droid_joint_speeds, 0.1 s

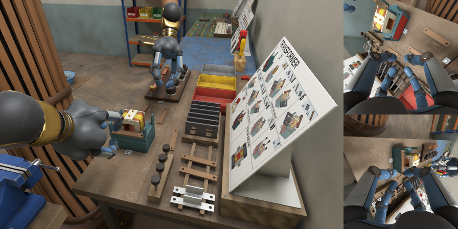R joints 88 63 -106 120 101 -69 -23, 476 -223 172, -6 72 -69, 66 55 51, 35, tips 0 -28 179, 27 0 179, 0 27 179, -27 0 179. L joints 67 83 -115 128 82 -42 44, 515 130 170, 9 -57 -82, -96 17 -22, 37, tips 0 27 179, 29 0 179, 0 -30 179, -29 0 179. Torso joints 471. Base. Camera 788 -573 542, -27 77 -58, 95 32 0

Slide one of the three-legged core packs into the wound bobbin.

[0.07, 0.05, 0.05, 0.04, 0.01, -0.02, 0.01, 0.82, 0.000, 0.000, 0.000, 0.000, 0.000, 0.000, 0.000, 0.000, 0.000, 0.000, 0.000, 0.000, -0.20, 0.07, 0.06, -0.23, -0.02, -0.15, 0.78, 0.87, 0.000, 0.012, 0.001, 0.037, 0.000, 0.001, 0.000, -0.014, 0.002, -0.026, 0.000, 0.002, 0.012, 0.000, 0.000, 0.00]
